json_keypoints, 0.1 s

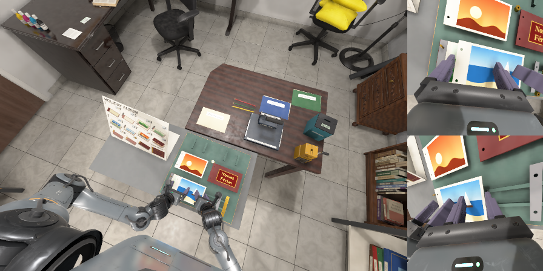R 208 34 72, 37 39 -84, -2 -90 -43, 44. L 206 159 69, 55 -10 -83, -1 -99 12, 88. Base. Camera 212 19 979, 34 13 -93, 35 -94 0
{"right": {"points": [163.3, -13.2, 172.8, 208.1, 63.0, 85.5, 207.0, 4.8, 57.9]}, "left": {"points": [140.6, 171.3, 169.2, 205.6, 105.0, 75.8, 206.5, 212.7, 63.0]}, "base": [0.0, 0.0, 0.000]}

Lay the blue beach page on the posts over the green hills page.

{"right": {"points": [164.5, 11.4, 172.2, 209.3, 88.0, 85.4, 208.4, 30.6, 57.6]}, "left": {"points": [141.8, 193.4, 169.2, 206.6, 126.8, 76.2, 207.9, 233.6, 62.8]}, "base": [0.0, 0.1, 0.000]}
